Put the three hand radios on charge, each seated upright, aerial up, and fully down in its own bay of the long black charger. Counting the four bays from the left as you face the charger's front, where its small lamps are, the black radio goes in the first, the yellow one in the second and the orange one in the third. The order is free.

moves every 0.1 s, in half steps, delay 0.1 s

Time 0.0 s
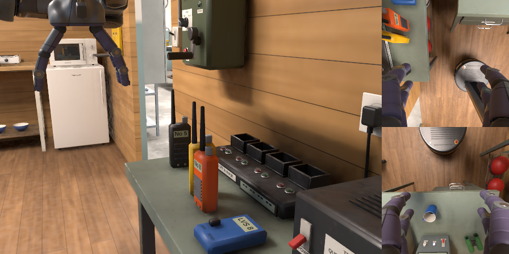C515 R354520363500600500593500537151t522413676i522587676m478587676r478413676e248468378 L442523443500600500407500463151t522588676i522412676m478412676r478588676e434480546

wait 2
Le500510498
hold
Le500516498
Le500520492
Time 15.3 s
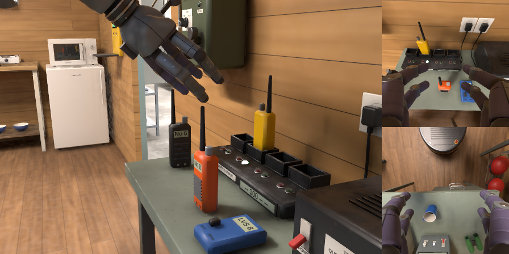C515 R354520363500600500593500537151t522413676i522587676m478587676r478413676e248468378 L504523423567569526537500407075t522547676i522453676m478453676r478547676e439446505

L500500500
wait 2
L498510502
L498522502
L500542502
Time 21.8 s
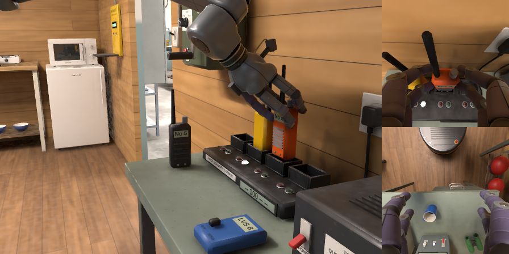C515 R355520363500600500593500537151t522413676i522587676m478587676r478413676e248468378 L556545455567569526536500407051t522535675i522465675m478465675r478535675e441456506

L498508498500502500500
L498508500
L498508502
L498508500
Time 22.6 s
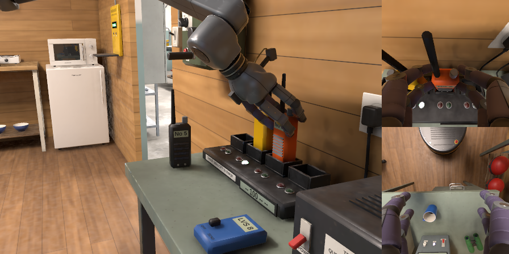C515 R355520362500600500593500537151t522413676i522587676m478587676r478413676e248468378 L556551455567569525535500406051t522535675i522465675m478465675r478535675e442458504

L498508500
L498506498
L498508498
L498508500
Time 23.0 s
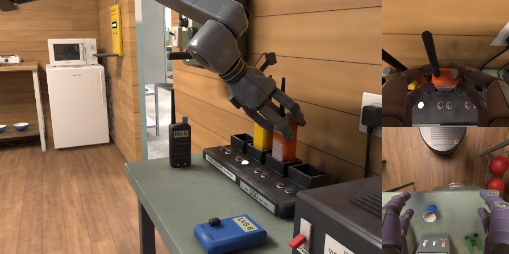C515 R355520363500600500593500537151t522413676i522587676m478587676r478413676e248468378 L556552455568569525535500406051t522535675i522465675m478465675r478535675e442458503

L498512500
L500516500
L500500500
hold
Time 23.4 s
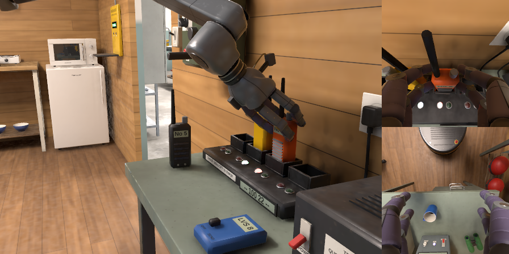C515 R354520363500600500593500537151t522413676i522587676m478587676r478413676e248468378 L555552455568569525535500406051t522535675i522465675m478465675r478535675e442459502

L502500502
hold
hold
hold
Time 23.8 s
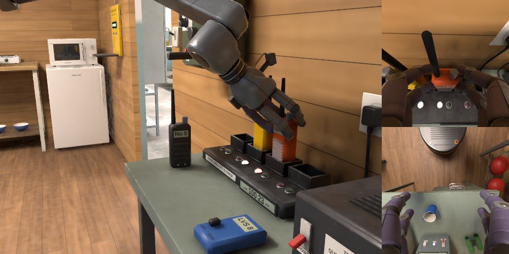C515 R354520363500600500593500537151t522413676i522587676m478587676r478413676e248468378 L556552455567569525535500406051t522535675i522465675m478465675r478535675e442458502

Lt500487497i500520495m500520495r500480495
Lt500501500i500501500m500501500r500499500
Lt500502500i500499500m500499500r500501500
Lt500502500i500498500m500498500r500502500
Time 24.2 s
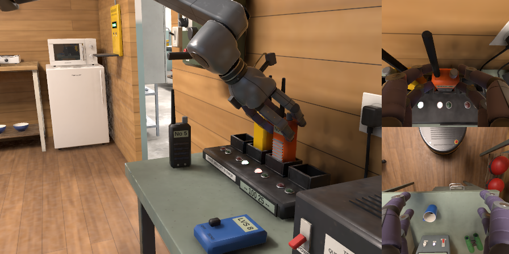C515 R354520363500600500593500537151t522413676i522587676m478587676r478413676e248468378 L556552455567569525535500406055t522537675i522463675m478463675r478537675e442458502

Lt500502500i500497500m500497500r500502500
Lt500502500r500502500
hold
Li500498500m500498500
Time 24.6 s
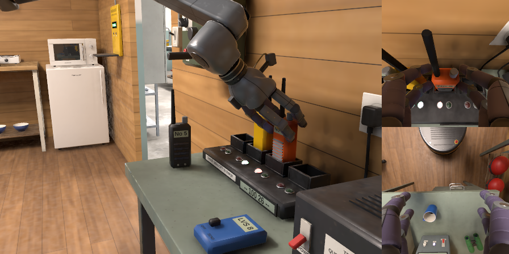C515 R354520362500600500593500537151t522413676i522587676m478587676r478413676e248468378 L556553455567569525535500406059t522540675i522461675m478461675r478539675e442458502

Lt500501500r500502500
Lt500501501
L496496501m500499501r500502501
L491486498
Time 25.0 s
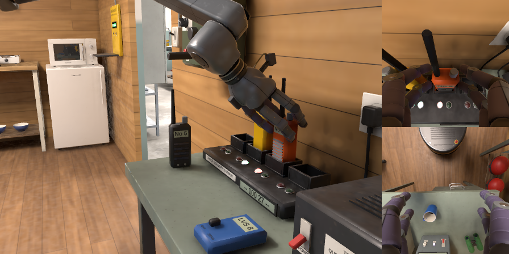C515 R354520362500600500593500537151t522413676i522587676m478587676r478413676e248468378 L555552455567569525535500406061t522541676i522460675m478459675r478541675e442458503

L480470494t500498500i500502500m500502500r500497500
L467452489t500491498i500513498m500514497r500486497
L454438483498500502500t500482496i500525495m500525494r500474494
L440430478497500507500t500497500i500503500m500503500r500497500
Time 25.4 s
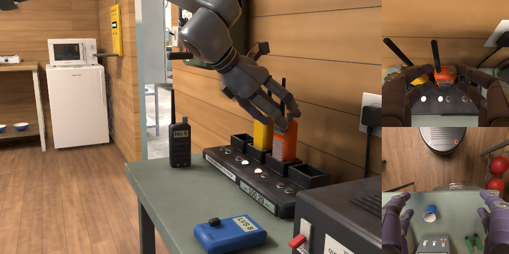C515 R354520362500600500593500537151t522413676i522587676m478587676r478413676e248468378 L549543452567570524535499406042t522532674i522470674m478470673r478530673e441453510

L430432478497500513500t500505501i500492502m500492502r500508502
L422440480494502522500t500510502e496498556
L429454491495502524500t500505501e497522562
L447472509495502517500m500497501e500544559
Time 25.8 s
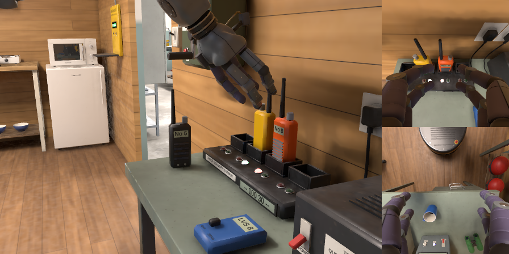C515 R354520362500600500593500537151t522413676i522587676m478587676r478413676e248468378 L532530448558579520533499406054t522537675i522463676m478464675r478537675e440453523

L461486518497502513500e500564557
L463490520497500513500e500588549
L461490518497500513500e496604540
L462492524497502513500
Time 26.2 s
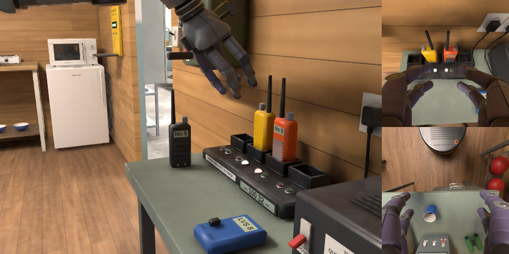C515 R354520363500600500593500537151t522413676i522587676m478587676r478413676e248468378 L524527452551585516532499405055t522538676i522463676m478462676r478537675e439472534

L464494532499502513500
L465498538499500513500
L466498540499500513500
L456498552495502517500
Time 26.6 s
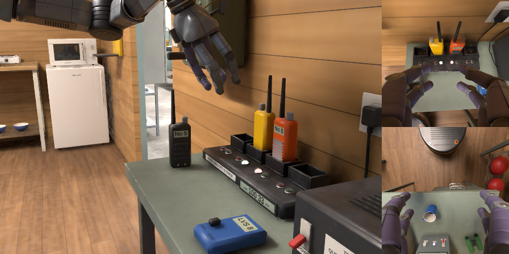C515 R354520363500600500593500537151t522413676i522587676m478587676r478413676e248468378 L516526459543590512530499405055t522538676i522463676m478462676r478537675e435492540

L445500571495504524500e465564536
L440502582496504528500e463540549
L438500585494502528500e465512558
L441500578495502524500e465502558
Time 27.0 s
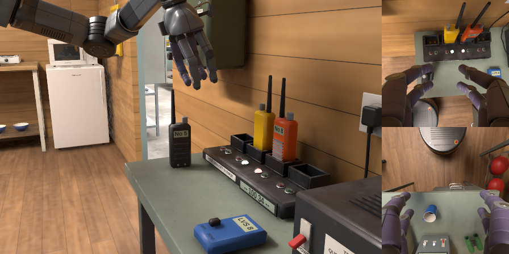C515 R355520363500600500593500537151t522413676i522587676m478587676r478413676e248468378 L503526475526596506527498404055t522538676i522463676m478462676r478537675e427503550

L447500568498502519500e466498554
L458500554499502515500e473494545
L467500540e479490535
L481500525e487486525
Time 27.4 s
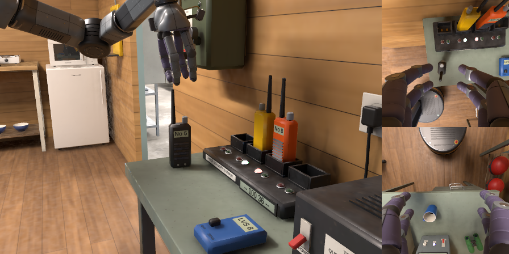C515 R354520363500600500593500537151t522413676i522587676m478587676r478413676e248468378 L493526487517598503526499403055t522538676i522463676m478462676r478537675e420503560

L490500512e495486513
L496502503e499490506
L500502500500500502500
hold
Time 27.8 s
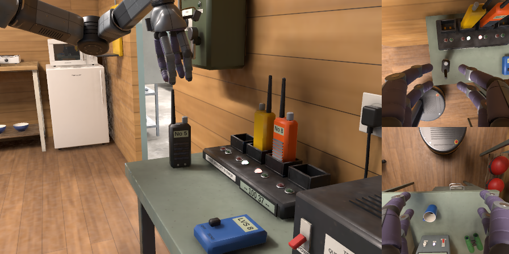C515 R354520363500600500593500537151t522413676i522587676m478587676r478413676e248468378 L491526488516599504526499403055t522538676i522463676m478462676r478537675e419501563

L500500500
hold
hold
hold
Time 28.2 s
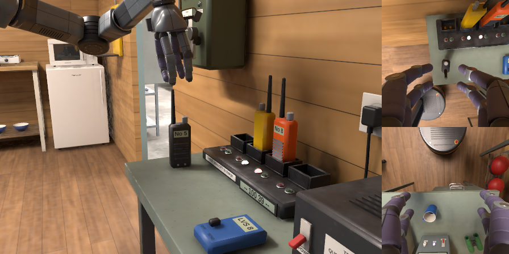C515 R354520363500600500593500537151t522413676i522587676m478587676r478413676e248468378 L491526488516599504526500403055t522538676i522463676m478462676r478537675e419501563

hold
hold
L500502500
hold
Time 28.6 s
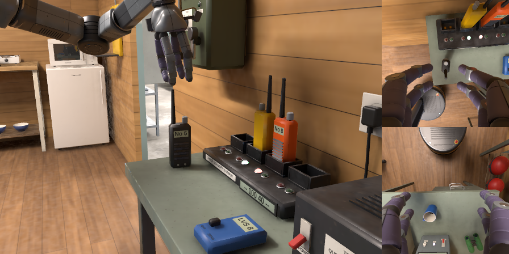C515 R354520363500600500593500537151t522413676i522587676m478587676r478413676e248468378 L492527488516599504526500403055t522538676i522463676m478462676r478537675e419501563

hold
hold
L500510502
L500524502
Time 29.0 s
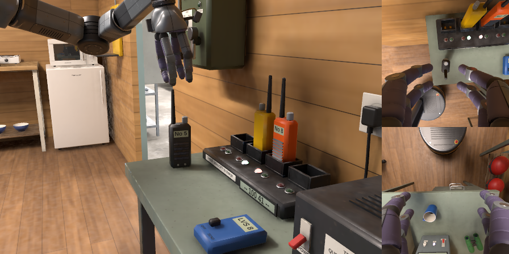C515 R354520362500600500593500537151t522413676i522587676m478587676r478413676e248468378 L492528488516599504526500403055t522538676i522463676m478462676r478537675e419501563

L502548500500502500500
L504568499500504500500
L504584501500504500500
L502590502500504500500
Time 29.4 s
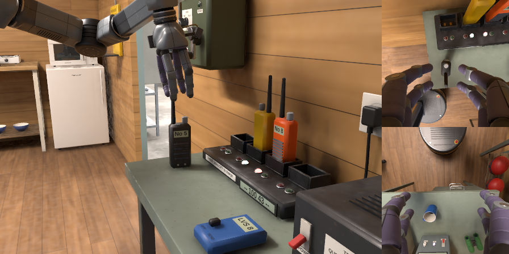C515 R354520363500600500593500537151t522413676i522587676m478587676r478413676e248468378 L492542488516599504524500403055t522538676i522463676m478462676r478537675e416504564

L502584502
L500572500
L500552500
L498536500t500496500i500504500m500505500r500497500
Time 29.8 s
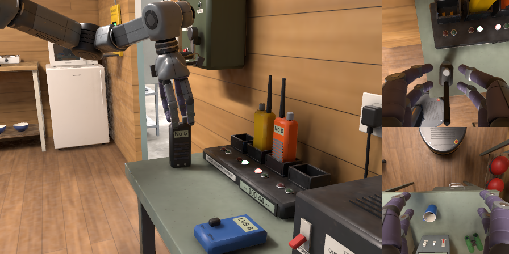C515 R354520363500600500593500537151t522413676i522587676m478587676r478413676e248468378 L493558489516599504523500403055t522538676i522463676m478462676r478537675e414506566

L498520500t500488500i500511500m500512500r500489500
L500508500t500488500i500511500m500512500
Lt500488500i500511500m500512500r500489500
Lt500501500i500504500m500506500r500496500
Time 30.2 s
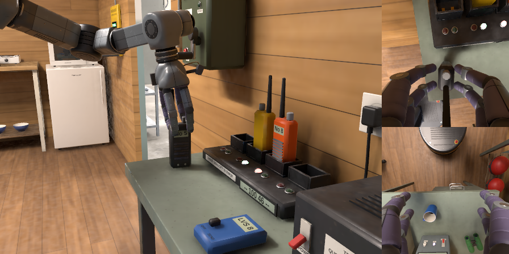C515 R354520363500600500593500537151t522413676i522587676m478587676r478413676e248468378 L493561489516599504523500403033t522526676i522473676m478474676r478527676e413507566

Lt500500499i500501500m500501500r500501500
Lt500489496i500515495m500515494r500485495
Lt500477492i500529488m500530487r500470488
Lt500469487i500541480m500542479r500458480
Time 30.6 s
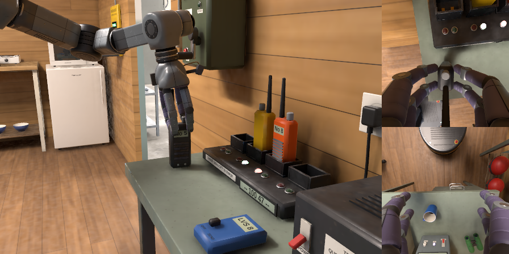C515 R354520363500600500593500537151t522413676i522587676m478587676r478413676e248468378 L493561489516599504523500403030t522525675i522475675m478476675r478526675e413507566

Li500540480m500541479
L498488500t500472488i500539481m500539480r500462482
L498476500t500474489i500537483m500537482r500464483
L500456500t500475489i500536483m500536483r500465484
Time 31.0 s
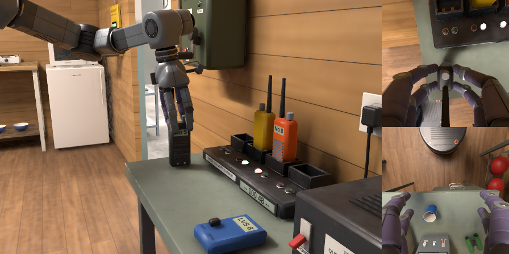C515 R355520363500600500593500537151t522413676i522587676m478587676r478413676e248468378 L493559489516599504523500403029t522524675i522475675m478476675r478525675e413507566

L500438498500494500500i500535484m500535483
L504430497500474500500t500476490r500466485
L510432498500454500500m500535484
L522440499500444500500
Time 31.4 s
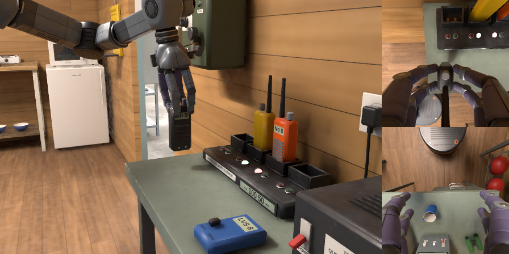C515 R354520363500600500593500537151t522413676i522587676m478587676r478413676e248468378 L494547489515599506536500407029t522524675i522475675m478476675r478525675e415505564

L533452499500440500500
L541464500500440500500
L549476500502442500500i500534485m500534484r500467486
L553484501502442500500
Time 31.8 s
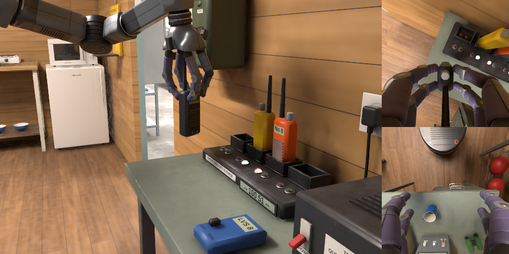C515 R355520363500600500593500537151t522413676i522587676m478587676r478413676e248468378 L503537489510599512577500436029t522524675i522475675m478476675r478525675e425498555

L555490501500442500500
L556494503500442500500
L555496507500442498500
L553496511500442498500
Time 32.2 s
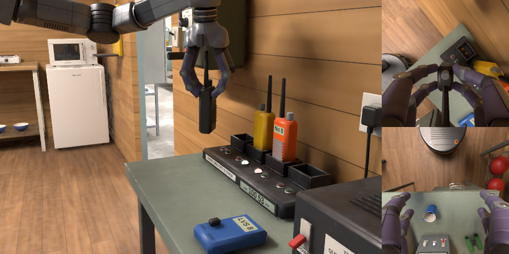C515 R355520362500600500593500537151t522413676i522587676m478587676r478413676e248468378 L515536490503599516597501477029t522524675i522475675m478476675r478525675e433489546

L554496513500442498500
L552496516500444498500
L548496516500448498500
L547498521500458500500
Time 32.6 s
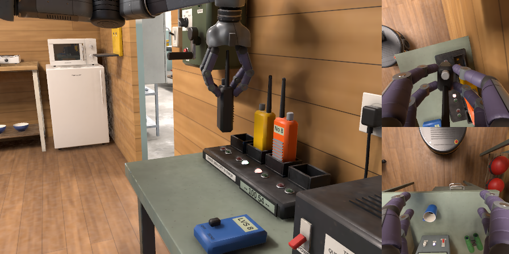C515 R355520363500600500593500537151t522413676i522587676m478587676r478413676e248468378 L527536493496599516598501520029t522524675i522475675m478476675r478525675e438476537

L550500524500470500500
L548502525500482498500
L541506520
L530512514
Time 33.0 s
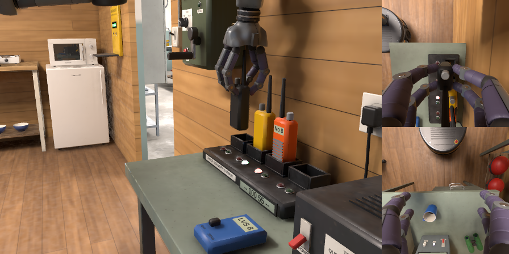C515 R355520363500600500593500537151t522413676i522587676m478587676r478413676e248468378 L536536498493599515593501536029t522524675i522475675m478476675r478525675e441466527

L518514506
L509512502
L502506502
hold
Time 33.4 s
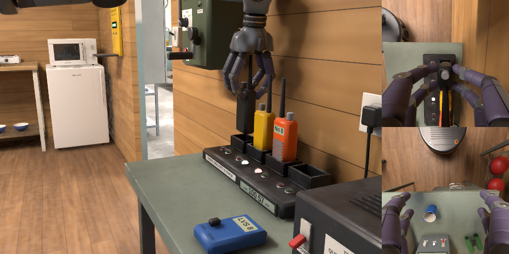C515 R355520362500600500593500537151t522413676i522587676m478587676r478413676e248468378 L540540499494599515594501535029t522524675i522475675m478476675r478525675e442465520

L498502500
L498504500
L500504500
L500502500
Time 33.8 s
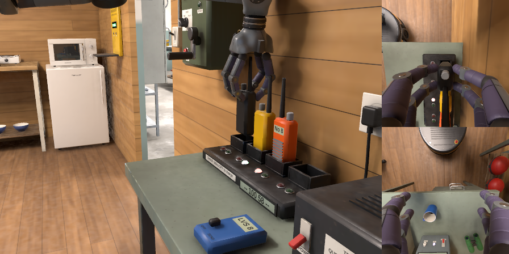C515 R355520363500600500593500537151t522413676i522587676m478587676r478413676e248468378 L539541499494599515594501535029t522524675i522475675m478476675r478525675e442466520

hold
hold
hold
hold
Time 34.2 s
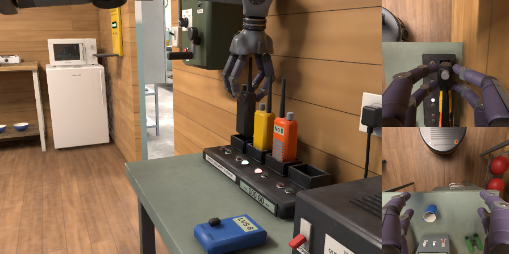C515 R355520363500600500593500537151t522413676i522587676m478587676r478413676e248468378 L539541499494599515594501535029t522524675i522475675m478476675r478525675e442466520

hold
L498500498
L496502499
L496504501
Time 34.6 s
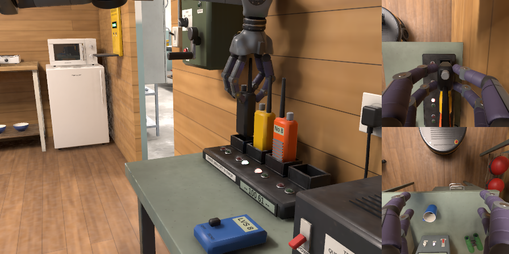C515 R355520363500600500593500537151t522413676i522587676m478587676r478413676e248468378 L539542499494599515594501535029t522524675i522475675m478476675r478525675e442466520

L498506500
L498508500
L500508500
L500508500
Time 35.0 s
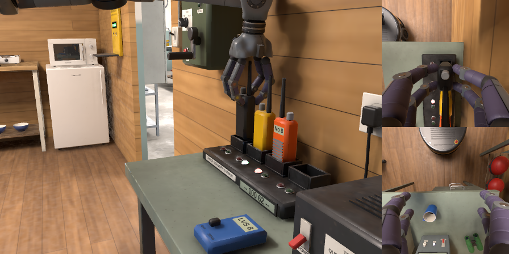C515 R355520363500600500593500537151t522413676i522587676m478587676r478413676e248468378 L539544499494599515594501535029t522524675i522475675m478476675r478525675e442467520

L498508498
L498508500e498496500
L500508500e497492496
L500506498m500533485
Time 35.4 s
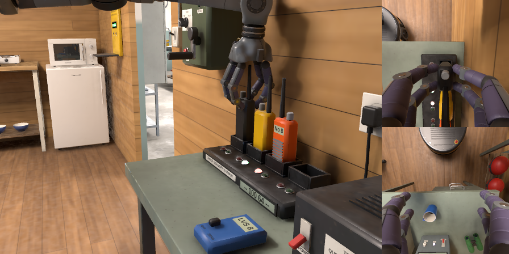C515 R355520363500600500593500537151t522413676i522587676m478587676r478413676e248468378 L539547499494599515594500535029t522524675i522475675m478476675r478525675e442466520

L500506500
L500508500
L498508500
L498508500
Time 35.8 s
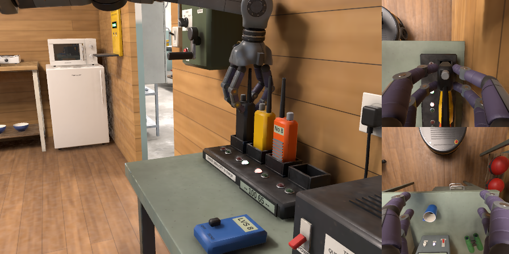C515 R355520363500600500593500537151t522413676i522587676m478587676r478413676e248468378 L539549499494599515594501535029t522524675i522475675m478476675r478525675e442467519

L498508500
L500508500
L500508500
L500508500e497494496
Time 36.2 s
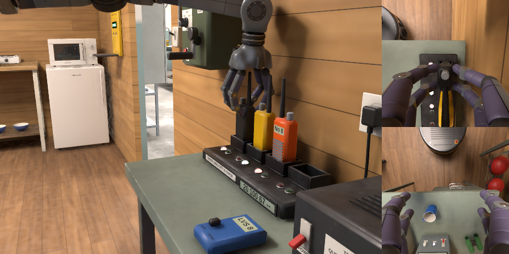C515 R354520363500600500593500537151t522413676i522587676m478587676r478413676e248468378 L539551499494599515594501535029t522524675i522475675m478476675r478525675e442467518

L500498500e500498502
hold
hold
hold
